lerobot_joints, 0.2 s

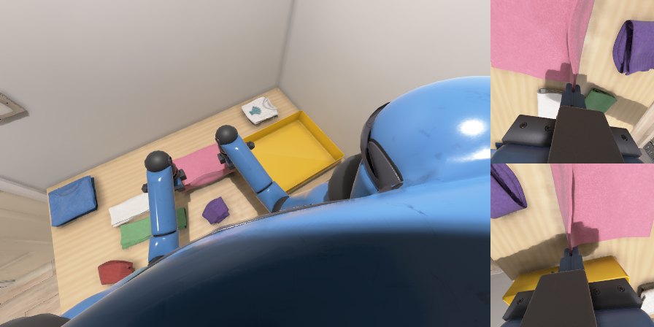R joints -13 4 106 0 -112 -76, 438 -129 82, -3 0 -100, 100 0 -3, 3. L joints -17 5 105 0 -112 -72, 437 103 83, -3 0 -100, -100 -1 3, 3. Torso joints 706. Base. Camera 87 -27 831, 40 -19 -89, -43 -90 0
{"right_j1.pos": -13.4, "right_j2.pos": 4.2, "right_j3.pos": 106.0, "right_j4.pos": 0.4, "right_j5.pos": -111.6, "right_j6.pos": -76.3, "right_grip.pos": 3, "left_j1.pos": -17.2, "left_j2.pos": 5.3, "left_j3.pos": 104.8, "left_j4.pos": 0.5, "left_j5.pos": -111.9, "left_j6.pos": -72.3, "left_grip.pos": 4, "t1.pos": 705.8, "forward.pos": 0.0, "left.pos": 0.0, "turn_left.pos": 0.0}

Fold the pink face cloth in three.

{"right_j1.pos": -12.4, "right_j2.pos": 8.3, "right_j3.pos": 99.9, "right_j4.pos": 1.1, "right_j5.pos": -112.9, "right_j6.pos": -77.0, "right_grip.pos": 5, "left_j1.pos": -16.0, "left_j2.pos": 9.2, "left_j3.pos": 99.1, "left_j4.pos": 1.5, "left_j5.pos": -113.3, "left_j6.pos": -73.1, "left_grip.pos": 5, "t1.pos": 705.8, "forward.pos": 0.0, "left.pos": -0.2, "turn_left.pos": 0.0}
